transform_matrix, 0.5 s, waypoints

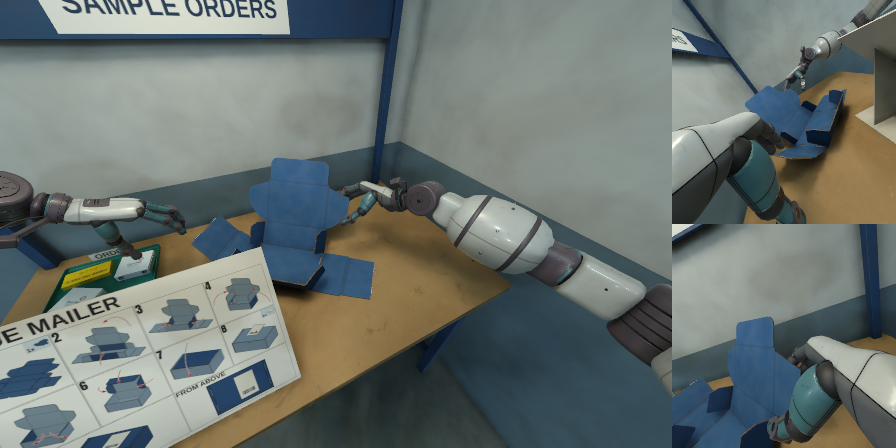R 797 12 140, -14 79 -60, 97 23 8, 68, tips 21 16 153, 30 117 154, 6 92 154. L 625 496 154, 17 -22 -96, -57 78 -28, 100, tips 22 2 154, 29 -118 155, 5 -118 154. Base. Head 3 40. Camera 226 4 566, 76 4 -64, 5 -100 0
right matrix: -0.196 0.971 -0.137 0.797 0.576 0.227 0.785 0.012 0.793 0.075 -0.604 0.140; gripper: 0.068; thumb: 0.021 0.016 0.153; index: 0.030 0.117 0.154; middle: 0.006 0.092 0.154
left matrix: -0.808 -0.565 0.167 0.625 -0.589 0.777 -0.220 0.496 -0.005 -0.276 -0.961 0.154; gripper: 0.100; thumb: 0.022 0.002 0.154; index: 0.029 -0.118 0.155; middle: 0.005 -0.118 0.154
base: 0.000 0.000 0.000
head: 0.051 0.698

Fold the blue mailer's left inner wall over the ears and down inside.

right matrix: -0.293 0.956 0.001 0.750 0.710 0.217 0.670 0.025 0.640 0.197 -0.743 0.143; gripper: 0.040; thumb: 0.023 0.039 0.150; index: 0.029 0.100 0.155; middle: 0.006 0.084 0.152
left matrix: -0.808 -0.565 0.167 0.625 -0.589 0.778 -0.219 0.496 -0.006 -0.275 -0.961 0.154; middle: 0.006 -0.119 0.155
